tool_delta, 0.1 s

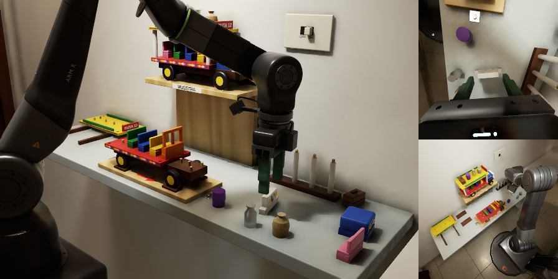R 130 361 814, 0 100 1, 49 0 87, 66. Base. Camera 1222, 0 32 95, 100 -1 0

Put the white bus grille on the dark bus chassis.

R501499509 B500500500
